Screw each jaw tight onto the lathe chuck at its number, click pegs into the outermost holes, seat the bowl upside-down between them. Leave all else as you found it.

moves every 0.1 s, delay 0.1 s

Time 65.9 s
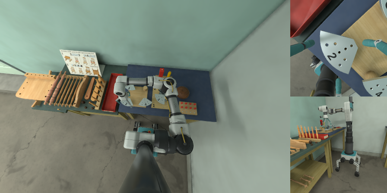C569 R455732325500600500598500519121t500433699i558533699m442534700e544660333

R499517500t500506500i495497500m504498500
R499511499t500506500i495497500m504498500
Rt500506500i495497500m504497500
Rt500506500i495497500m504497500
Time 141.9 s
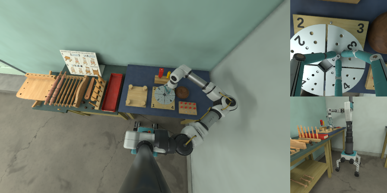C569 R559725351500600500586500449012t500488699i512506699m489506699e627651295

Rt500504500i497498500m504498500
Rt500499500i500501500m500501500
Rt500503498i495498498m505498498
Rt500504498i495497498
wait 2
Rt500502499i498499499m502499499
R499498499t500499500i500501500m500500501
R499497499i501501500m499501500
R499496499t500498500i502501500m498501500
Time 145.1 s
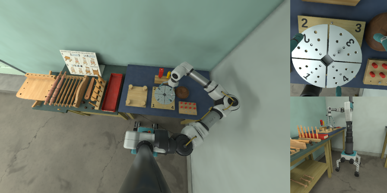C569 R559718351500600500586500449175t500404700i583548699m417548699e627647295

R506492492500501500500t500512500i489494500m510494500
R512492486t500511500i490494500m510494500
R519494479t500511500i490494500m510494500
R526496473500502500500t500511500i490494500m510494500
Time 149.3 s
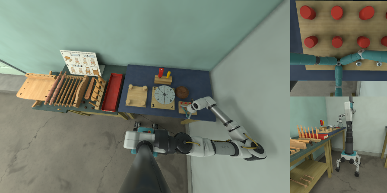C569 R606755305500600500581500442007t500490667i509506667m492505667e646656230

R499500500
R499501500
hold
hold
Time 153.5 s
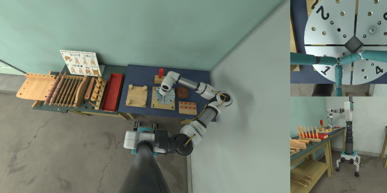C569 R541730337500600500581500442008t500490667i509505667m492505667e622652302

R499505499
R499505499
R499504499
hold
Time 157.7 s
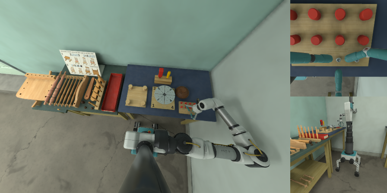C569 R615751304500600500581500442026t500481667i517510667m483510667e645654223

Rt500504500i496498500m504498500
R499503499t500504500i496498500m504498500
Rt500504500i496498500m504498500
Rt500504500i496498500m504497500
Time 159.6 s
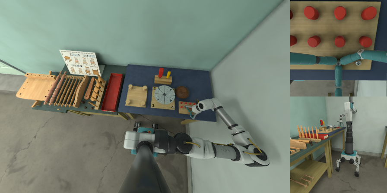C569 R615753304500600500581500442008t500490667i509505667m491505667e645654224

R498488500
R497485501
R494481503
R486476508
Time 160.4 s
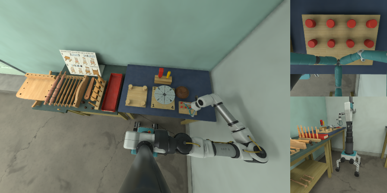C569 R608741309500600500581500442008t500490667i509505667m491505667e645654228

R444472536e499495565
R442474537e496492568
R442477537
R442479538
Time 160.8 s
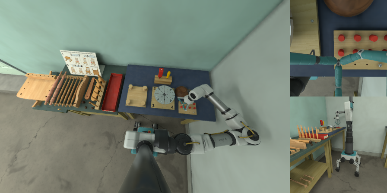C569 R591734321500600500581500442008t500490667i509505667m491505667e645655249

R441480539
R440482539
R440484538e472493568
R440486539e467492566
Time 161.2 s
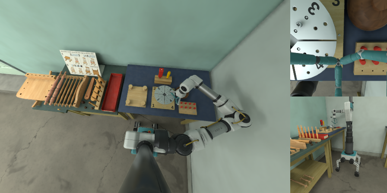C569 R573728333500600500581500442008t500490667i509505667m491505667e640652272

R440489539t500501499m502500499e465492562
R441493538
R444498535
R452503530
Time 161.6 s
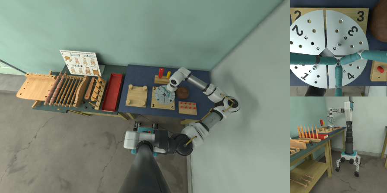C569 R555725345500600499581499442008t500490667i509505667m491506667e629650293

R462508524
R475512515
R486512508
R494509502
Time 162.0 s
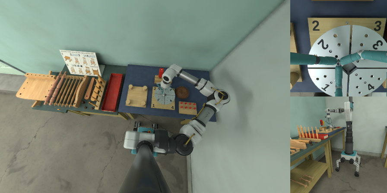C569 R544728352500600500581500442008t500490667i509505667m491506667e619651305

hold
hold
R499499499
hold
hold
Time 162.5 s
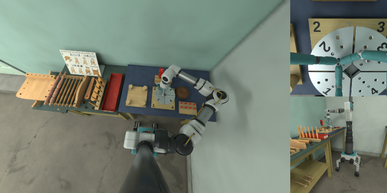C569 R543730353500600500581500442008t500490667i509505667m491506667e618652306

R499499499
R499500498
R499502498
R499503498
R499504499
R499504499
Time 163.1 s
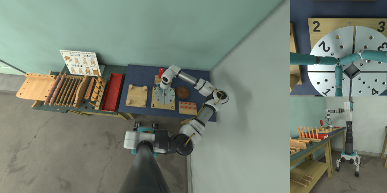C569 R543730353500600500581500442008t500490667i509505667m491506667e618652306

R499505499
R499505499
R499504499
hold
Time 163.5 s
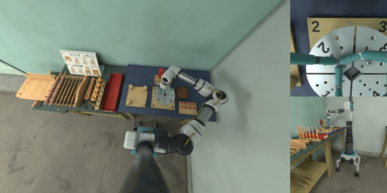C569 R543732353500600500581500442008t500490667i509505667m491506667e618653306

hold
hold
R499498499i499500500m501499500
Rm500499500
R499497499t500499500i501500500m499500500
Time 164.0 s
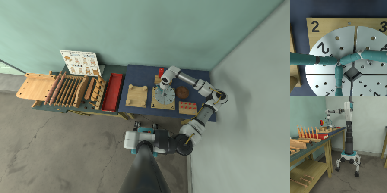C569 R543733353500600500581500442008t500490667i509505667m491506667e618653306

R499496499t500498500i501500500m499501500
R499495499t500498500i502501500m498502500
R499493499t500497500i503502500m498502500
R499490499t500493500i506504500m494503500
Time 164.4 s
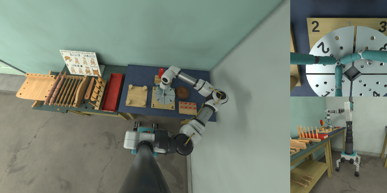C569 R543732353500600500581500442011t500488667i510506668m490506668e618653306

R499486499t500492501i508505500m493504500
R504483496m494503500
R511482492t500497500
R525485483
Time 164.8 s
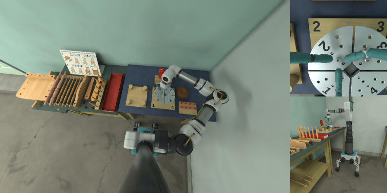C569 R543729352500600500581500442028t500480668i518511668m482510668e619652306

R539490475e533495461
R552498466e541499447
R561505461e544504436
R566510457e543507428
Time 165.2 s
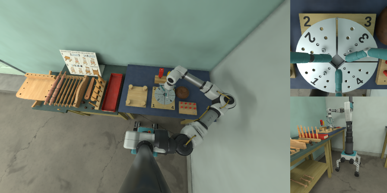C569 R554725346500600501581500442031t500478667i519511668m481511668e627650296

R568514456e539508423
R568516456
R567518457
R566519457
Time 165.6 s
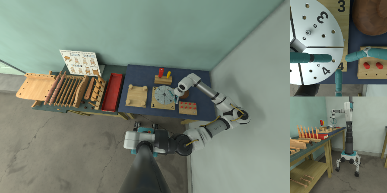C569 R575729333500600501581501442031t500478667i519511668m481511668e640651272

R566521457
R566522457
R566524457
R565524458
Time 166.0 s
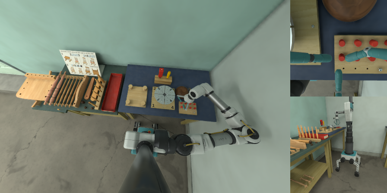C569 R596735320499600500581501442031t500478667i519511668m481511668e646654247

R563525460
R555524464
R546522470
R533518478
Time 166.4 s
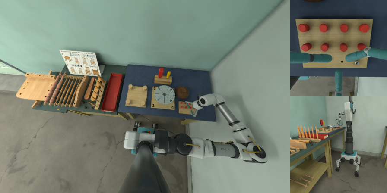C569 R616744309499600500581501442031t500478667i519511668m481511668e645655226

R521513486
R510507493
hold
hold
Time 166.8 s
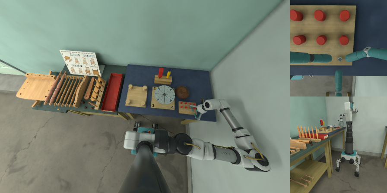C569 R625749303500600500581500442031t500478667i519511668m481511668e644654218

R499499499
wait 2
R499505499t500505500i496497500m504497500
R498511499
R498514499t500505500i495497500m504497500
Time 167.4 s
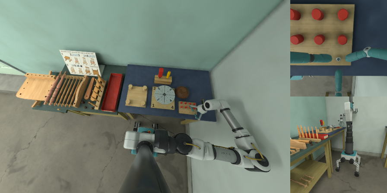C569 R625749303500600500581500442028t500480667i518511668m482510668e644654218

R498513500t500505500i495498500m505498500
R499508500t500505500i495498500m505498500
Rt500505500i495497500m505498500
Rt500505500i496497500m504497500
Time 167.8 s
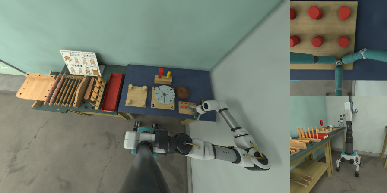C569 R625754303500600500581500442014t500487667i511507668m489507668e644655220

Rt500504501i496497500m504497500
Rt500499500i499499499m501499499
Rt500500499i498499498m502499498
hold
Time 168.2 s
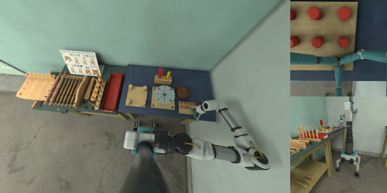C569 R625754303500600500581500442007t500491667i509505668m491505668e644655220

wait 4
R499500499
hold
hold
R499498499
R499496499
R499493499
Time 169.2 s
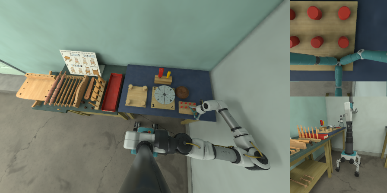C569 R625754303500600500581500442007t500490666i509505667m491505667e644655220

R499491499
R499489499m502500499
R498487500
R496485501
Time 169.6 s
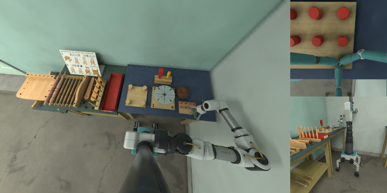C569 R625752303500600500581500442008t500490667i509505667m491505667e644654219

R491482503
R483478507
R473475512
R461473518
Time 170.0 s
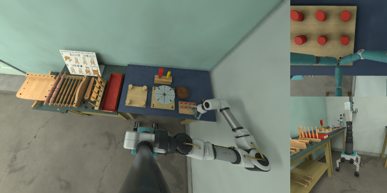C569 R623747304500600500581500442008t500490667i509505667m491506667e644654219

R451472523
R444472526
R441473527
R439475528e502498558
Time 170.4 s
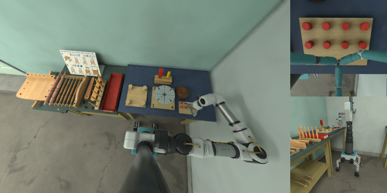C569 R610739310500600500581500442008t500490667i509505667m491506667e645655229

R438477528e498494563
R437478529
R437480529
R437482529
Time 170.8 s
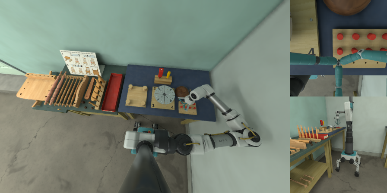C569 R591733320500600500581500442008t500490667i509505667m491506667e645654250

R437484529
R438487528
R441490526m501498500e475494561
R449496522
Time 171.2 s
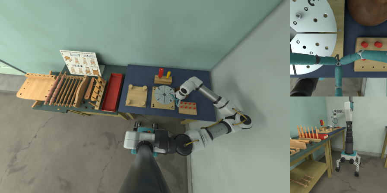C569 R572728329500600500581500442008t500490667i509505667m491506667e640652272

R459501518
R472506512
R484508506
R493507502
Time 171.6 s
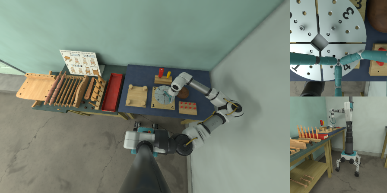C569 R559727335500600500581500442008t500490667i509505667m491505668e633651287

R497504500
Ri499499500m502500499
hold
hold
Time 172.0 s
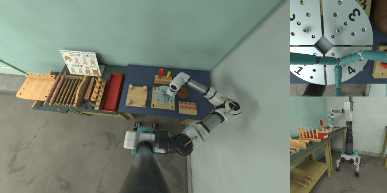C569 R557730336500600500581500442008t500490667i509505667m491505668e632652289

hold
R499500498
R499501498
R499503498
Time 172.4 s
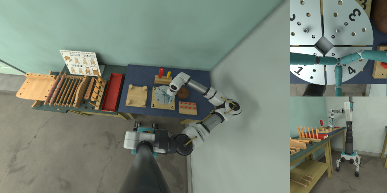C569 R557730336500600500581500442008t500490667i509505668m491505668e632652289

R499504499
R499504499
R499505499
R499505499
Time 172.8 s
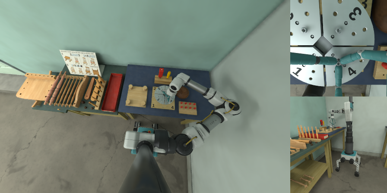C569 R557731335500600500581500442008t500490667i509505668m491505668e632653289

hold
hold
hold
hold
hold
